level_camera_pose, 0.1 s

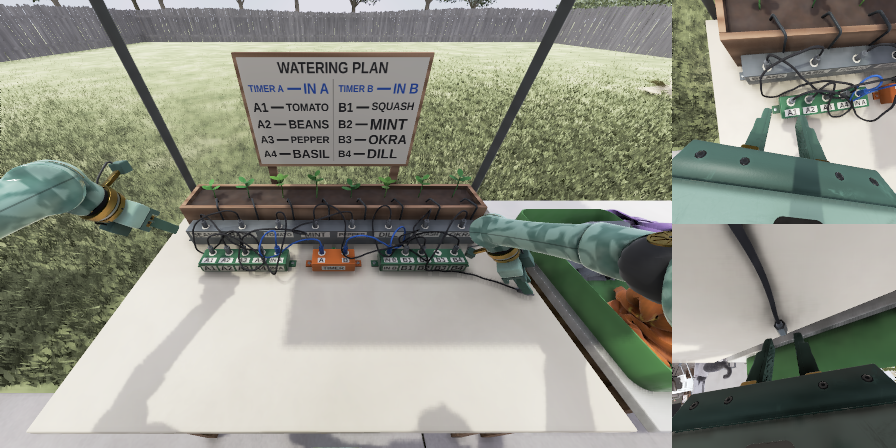R 518 538 335, 65 70 -30, 43 0 90, 28. L -419 380 399, 16 87 47, 94 1 -34, 34. Base. Head 0 43. Camera 574, 0 68 73, 100 0 0
R630634334565570470543500590028 L395595350516587547594501466034 B500500500 E500500

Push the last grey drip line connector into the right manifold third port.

R629638334565570470542499591028
